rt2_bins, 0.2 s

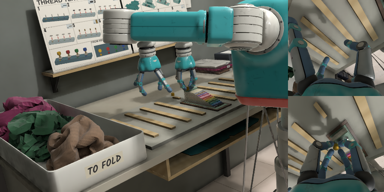R 439 -49 84, 0 -1 -100, -100 10 0, 20, tips 0 -17 123, 17 0 123, 0 16 123, -16 0 123. L 462 148 125, 0 -1 -100, -21 -98 1, 57, tips 0 35 124, 97 0 108, 0 -36 123, -95 0 110. Base. Camera -318 1101 456, 63 -73 -27, -77 -62 -13

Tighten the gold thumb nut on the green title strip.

0 128 128 129 128 129 215 215 128 128 128 128 128 128 128 128 128 128 128 128 128 128 128 128 128 128 138 128 128 128 128 128 128 128 128 128 128 128 128 128 128 128
